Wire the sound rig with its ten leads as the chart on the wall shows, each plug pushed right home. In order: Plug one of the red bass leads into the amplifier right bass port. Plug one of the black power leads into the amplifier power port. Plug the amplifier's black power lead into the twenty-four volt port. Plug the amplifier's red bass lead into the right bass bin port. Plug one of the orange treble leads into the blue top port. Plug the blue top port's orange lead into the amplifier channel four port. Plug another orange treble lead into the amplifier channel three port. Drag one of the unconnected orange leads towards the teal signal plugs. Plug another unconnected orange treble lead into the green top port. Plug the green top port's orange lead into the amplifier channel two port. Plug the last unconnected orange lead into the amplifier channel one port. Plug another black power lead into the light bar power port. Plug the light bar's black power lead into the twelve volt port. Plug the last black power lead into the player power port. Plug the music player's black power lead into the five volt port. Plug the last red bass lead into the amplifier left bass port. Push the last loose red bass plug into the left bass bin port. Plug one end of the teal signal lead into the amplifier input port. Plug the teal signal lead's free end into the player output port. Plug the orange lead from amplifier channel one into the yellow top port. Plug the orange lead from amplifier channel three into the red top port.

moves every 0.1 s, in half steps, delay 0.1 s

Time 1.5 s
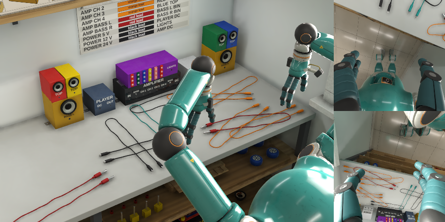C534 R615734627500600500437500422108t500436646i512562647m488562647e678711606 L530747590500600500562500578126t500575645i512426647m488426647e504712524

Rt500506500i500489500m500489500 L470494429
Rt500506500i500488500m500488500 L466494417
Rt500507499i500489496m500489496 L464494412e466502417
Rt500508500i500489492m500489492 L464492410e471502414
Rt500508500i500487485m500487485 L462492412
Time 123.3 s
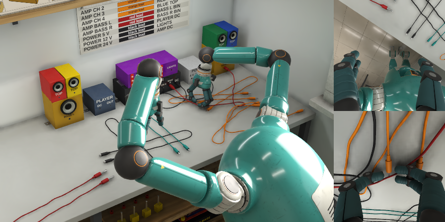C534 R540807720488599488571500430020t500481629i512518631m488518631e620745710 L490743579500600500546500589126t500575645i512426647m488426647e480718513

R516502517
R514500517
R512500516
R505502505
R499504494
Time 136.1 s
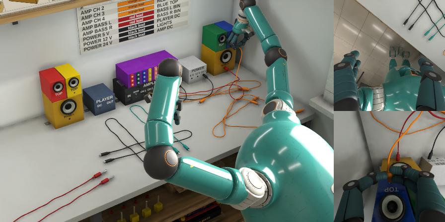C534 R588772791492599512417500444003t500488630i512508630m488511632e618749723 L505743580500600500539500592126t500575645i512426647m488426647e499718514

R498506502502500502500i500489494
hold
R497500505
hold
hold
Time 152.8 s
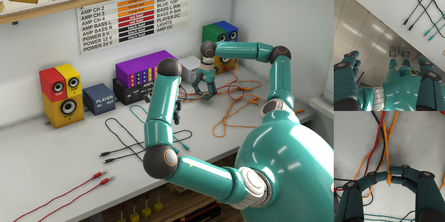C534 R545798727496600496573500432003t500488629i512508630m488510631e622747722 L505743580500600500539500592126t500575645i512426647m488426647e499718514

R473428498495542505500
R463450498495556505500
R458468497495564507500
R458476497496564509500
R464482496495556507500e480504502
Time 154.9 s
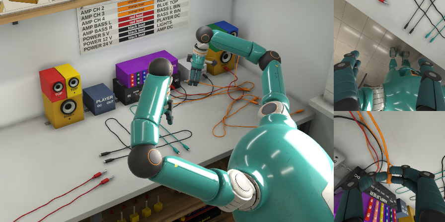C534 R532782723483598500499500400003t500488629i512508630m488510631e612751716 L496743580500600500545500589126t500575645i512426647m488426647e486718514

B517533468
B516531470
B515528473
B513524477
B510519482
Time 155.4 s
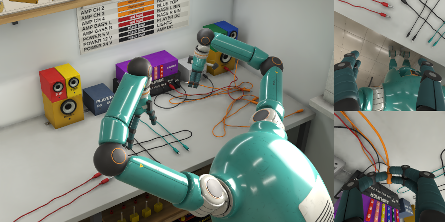C534 R533782719483599502488500401003t500488629i512508630m488510631e611751703 L481743581500600500555500583126t500575645i512426647m488426647e464718517

B506513488
B502506494
hold
hold
hold
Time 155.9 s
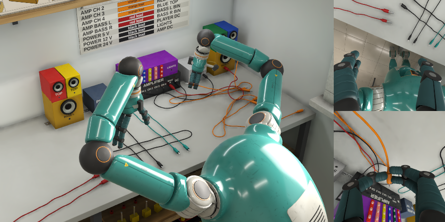C534 R533782718483599503484500401003t500488629i512508630m488510631e611751699 L476743582500600500559500581126t500575645i512426647m488426647e456718518

hold
hold
hold
R488504503502518498500
R474508504505536495500
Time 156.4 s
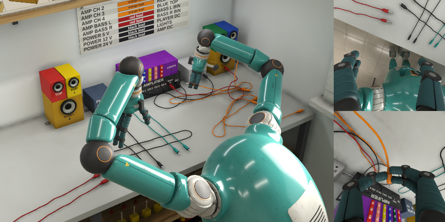C534 R533782718483599503484500401003t500488629i512508630m488510631e611751699 L476743582500600500559500581126t500575645i512426647m488426647e456718518

R462512504507552492500
R454514506508564490500
R449518509508568490500e416508510
R446524514506566489500e421496503
R444538533504556491500e420494499
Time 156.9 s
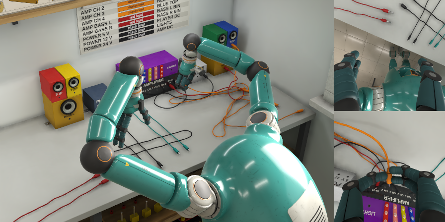C534 R523786720495599514439508421003t500488629i512508630m488510631e595755702 L476743582500600500559500581126t500575645i512426647m488426647e456718518

R441552550503540493500
R455560549502520498500
R471558537
R485542526
R493524514
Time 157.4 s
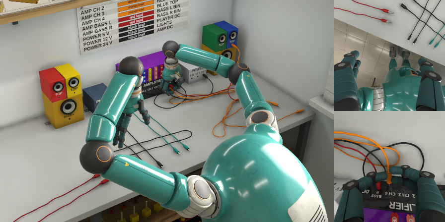C534 R511799730506598516419514444003t500488629i512508630m488510631e578758702 L476743582500600500559500581126t500575645i512426647m488426647e456718518

R497512507
hold
hold
hold
hold
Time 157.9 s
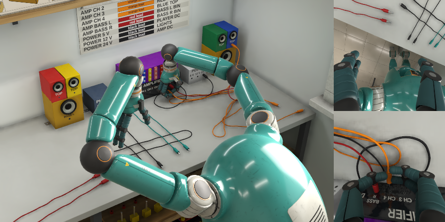C534 R509802732505598517419514443003t500488629i512508630m488510631e577759702 L476743582500600500559500581126t500575645i512426647m488426647e456718518

hold
R498500500
R497500505500502500500
R493500508
R492500510
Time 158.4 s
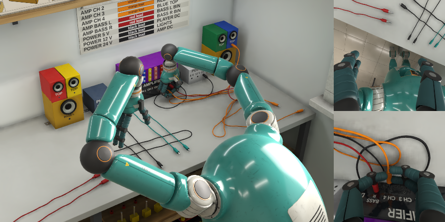C534 R509802733505598517418514444003t500488629i512508630m488510631e576759701 L476743582500600500559500581126t500575645i512426647m488426647e456718518

R492500510
R494500510
R494500510
R494500510500502500500
R493500508
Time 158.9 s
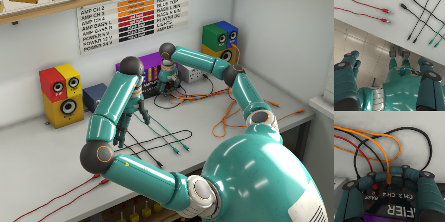C534 R507802735505598517418514444003t500488629i512508630m488510631e574759701 L476743582500600500559500581126t500575645i512426647m488426647e456718518

R493502508
R496504509
R496504509
R493500508
R493498508
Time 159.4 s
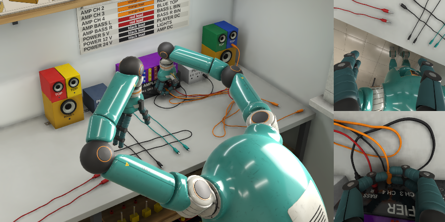C534 R506803737506598516418514445003t500488629i512508630m488510630e571760700 L476743582500600500559500581126t500575645i512426647m488426647e456718518

R494500510
R494500511
R492502512502500502500
R493502514
R491502516503498503500
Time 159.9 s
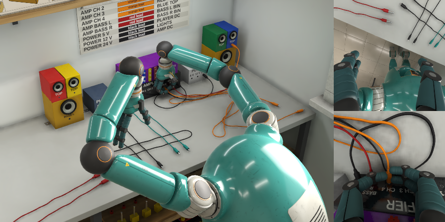C534 R505802738506598517418514445003t500488629i512508630m488510631e569759700 L476743582500600500559500581126t500575645i512426647m488426647e456718518

R489502517505500503500
R489502517505500503500
R491502514
hold
R491502514501500504500
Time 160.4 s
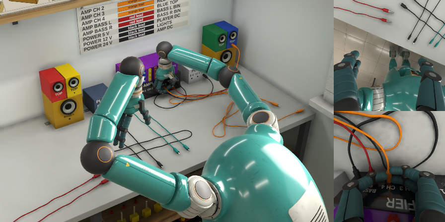C534 R504802740505598519418515445003t500488629i512508629m488510631e569760699 L477743581500600500559500581126t500575645i512426647m488426647e456718518

R497504503500500500500
R497504505
R497504505498500500500
hold
hold
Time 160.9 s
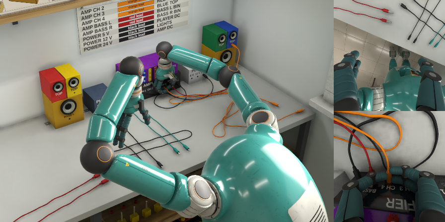C534 R504802740505598519418515445003t500488629i512508629m488510631e569760700 L476743582500600500559500581126t500575645i512426647m488426647e456718518

hold
hold
R495502507
R494502510
hold
hold
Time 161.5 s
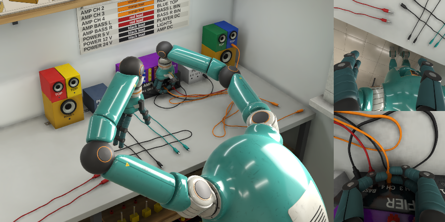C534 R504802740505598519418515445003t500488629i512508629m488510631e569760700 L476743582500600500559500581126t500575645i512426647m488426647e456718518

hold
hold
hold
R497502505t500512492i500491495m500489493
R500502500t500505496i500498498m500496496
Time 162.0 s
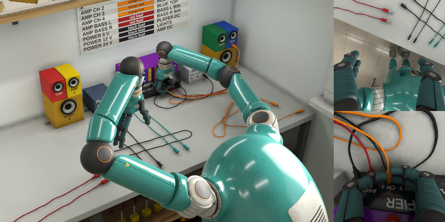C534 R504802740505598519418515445003t500488629i512508629m488510631e569760700 L476743582500600500559500581126t500575645i512426647m488426647e456718518

Rt500497500i500506501m500504499
R500502500t500494501i500509501m500507500
Rt500494501i500509501m500507500
R500504500498500500500t500495501i500505501
Rt500496501m500502500
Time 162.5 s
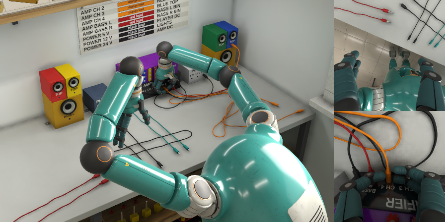C534 R504802739504598519418514445015t500483629i512516630m488516631e569760700 L476743582500600500558500581126t500575645i512426647m488426647e456718518

hold
R504498501
R509476494
R513450483498500502500t500498501
R528434459498500509500t500501500
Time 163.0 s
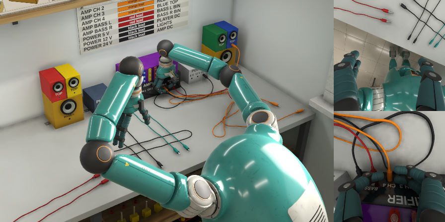C534 R505797738504598518418514445019t500480630i512517631m488517630e571757700 L476743582500600500559500581126t500575645i512426647m488426647e456718518

R546432437497500513500t500501500i500501500m500501500
R563440431495504515500t500501499
R574450435493514516500
R589466458494530511500e605476495
R603482484497546505500e602474488
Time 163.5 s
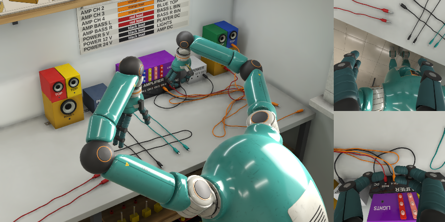C534 R520783723492598516413501451019t500481629i512518631m488518631e590753702 L476743582500600500559500581126t500575645i512426647m488426647e456718518

R609494503496556501500e596476481
R611500513496560501500e593476474
R612498515498562500500e589470466
R612498515498562498500
R612498515498562498500
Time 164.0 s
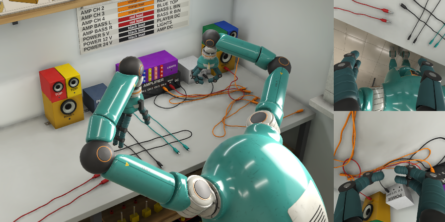C534 R550781725500598518400499503019t500481629i512518631m488518631e617746696 L476743582500600500559500581126t500575645i512426647m488426647e456718518

R610500515500562500500
R610500515500560500500
R608498515498560498500e555476451
R608498515498560498500e547480453
R606498516500558500500e543480454
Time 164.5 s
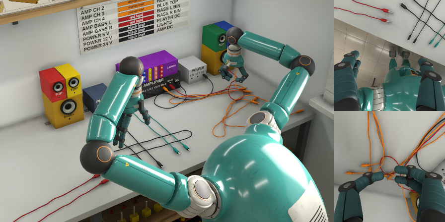C534 R580781729510599514418500557019t500481629i512518631m488518631e636737683 L476743582500600500559500581126t500575645i512426647m488426647e456718518

R595498514500552500500
R576500512500542500500
R549500508500528498500
R528500504500516498500
R513500503
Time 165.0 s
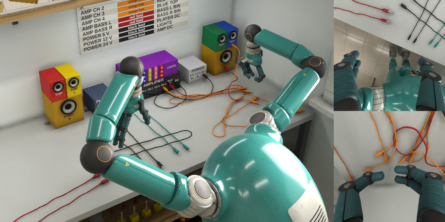C534 R601780732515598509447500585019t500481629i512518631m488518631e645733673 L476743582500600500559500581126t500575645i512426647m488426647e456718518

R504500501500502500500
hold
hold
R484508491500490500500
R465518481500482500500
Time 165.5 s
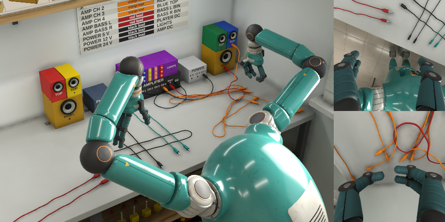C534 R602780732515598509447500585019t500481629i512518631m488518631e645733672 L476743582500600500559500581126t500575645i512426647m488426647e456718518

R449526472500474500500
R440530468500470500500
R435534467500468500500
R435534467500466500500
R445528471500470500500
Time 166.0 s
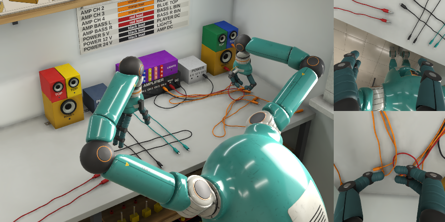C534 R585789723512598513424500565019t500481629i512518631m488518631e642734676 L476743582500600500559500581126t500575645i512426647m488426647e456718518

R456522477500478500500
R470516486500486500500
R484510491498490500500
R493504495
hold
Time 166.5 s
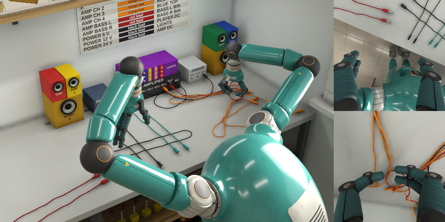C534 R577793719510598514416501555019t500481629i512518631m488518631e640735679 L476743582500600500559500581126t500575645i512426647m488426647e456718518

hold
hold
R490530490502494502500
R479558480502490502500
R484558485
R495544495
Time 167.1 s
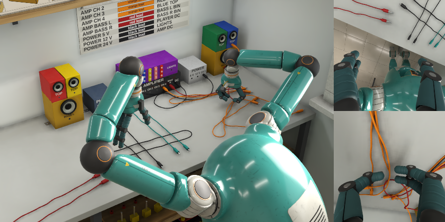C534 R575801717509598516414499551019t500481629i512518631m488518631e639735679 L476743582500600500559500581126t500575645i512426647m488426647e456718518

R498528498
R500514500e501508504
R500506500
hold
hold
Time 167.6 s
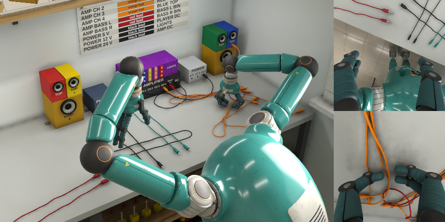C534 R574806717508598516414499551019t500481629i512518631m488518631e639737680 L476743582500600500559500581126t500575645i512426647m488426647e456718518

Rt500504500i500495500m500496500
Rt500505500m500495500
Ri500495500m500495500
Rt500503500i500495500m500495500
Rt500503500i500495500m500495500
Rt500503500i500495500m500495500
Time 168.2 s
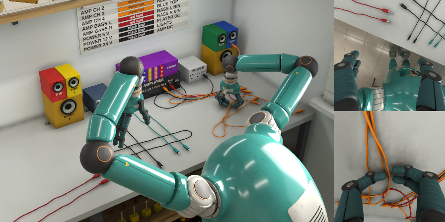C534 R574806717508598516414499551009t500486629i512512631m488513631e639737680 L476743582500600500559500581126t500575645i512426647m488426647e456718518

Rt500504500i500494500m500495500
Rt500504500i500495500m500495500
Rt500504500i500494500m500495500
Rt500504500i500494500m500495500
Rt500505499i500494499m500494499
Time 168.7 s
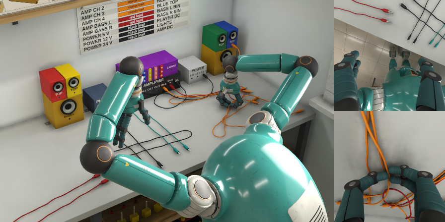C534 R574806717508598516414499551000t500490631i512505632m488506632e639737680 L476743582500600500559500581126t500575645i512426647m488426647e456718518

Rt500502498i500497498m500498499
Rt500505496i500495496m500496497
Rt500508495i500493495m500494496
Rt500509495i500492495
hold
